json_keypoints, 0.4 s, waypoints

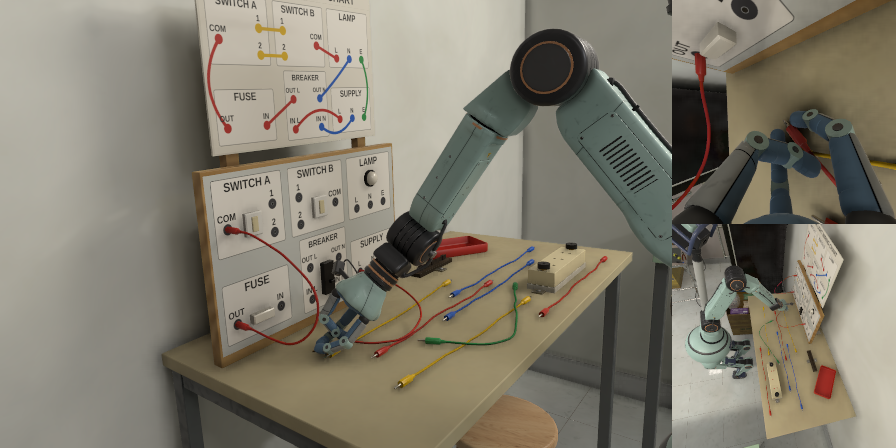R 530 182 18, 47 53 -71, -47 -53 -71, 24, tips 0 28 102, 15 8 146, -15 0 145. Base. Camera -84 804 425, 65 -73 -21, -75 -66 -6
{"arm": {"points": [473.6, 117.9, 102.6, 540.4, 193.1, 33.5, 519.8, 169.9, 2.4], "thumb": [0.0, 28.3, 102.5], "index": [14.9, 7.9, 146.1], "middle": [-14.7, -0.5, 144.5]}, "base": [0.0, 0.0, 0.000]}

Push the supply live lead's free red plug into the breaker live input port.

{"arm": {"points": [454.3, 96.2, 98.4, 524.7, 174.7, 34.2, 498.0, 144.0, -6.7], "thumb": [0.0, 28.1, 101.6], "index": [14.7, 11.7, 148.1], "middle": [-24.9, 23.0, 151.1]}, "base": [0.0, -0.1, 0.000]}
